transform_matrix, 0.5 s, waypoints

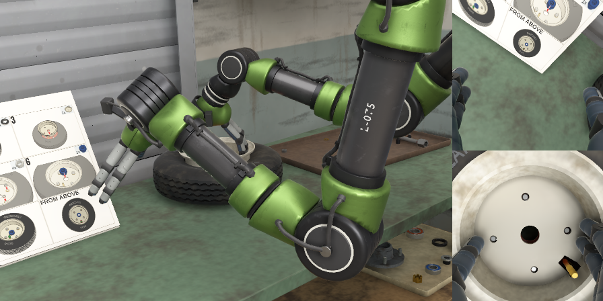R 725 -16 79, 17 -21 -96, -74 -67 1, 109, tips 0 -61 148, 12 67 147, -12 64 148. L 601 314 152, 61 10 -79, 42 -88 21, 126, tips 0 75 146, 12 -74 146, -12 -74 146. Base. Camera -338 877 505, 72 -63 -29, -67 -74 -4
right matrix: 0.646 -0.744 0.169 0.725 -0.715 -0.668 -0.206 -0.016 0.266 0.012 -0.964 0.079; gripper: 0.109; thumb: 0.000 -0.061 0.148; index: 0.012 0.067 0.147; middle: -0.012 0.064 0.148
left matrix: 0.670 0.424 0.609 0.601 0.462 -0.881 0.105 0.314 0.581 0.212 -0.786 0.152; gripper: 0.126; thumb: 0.000 0.075 0.146; index: 0.012 -0.074 0.146; middle: -0.012 -0.074 0.146
base: 0.000 0.000 0.000

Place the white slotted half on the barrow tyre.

right matrix: 0.646 -0.744 0.169 0.725 -0.715 -0.668 -0.207 -0.015 0.267 0.013 -0.964 0.074; gripper: 0.126; thumb: 0.000 -0.100 0.129; index: 0.012 0.095 0.134; middle: -0.012 0.103 0.126
left matrix: 0.670 0.424 0.610 0.601 0.462 -0.881 0.105 0.314 0.581 0.212 -0.786 0.152; thumb: 0.000 0.074 0.146; middle: -0.012 -0.073 0.147
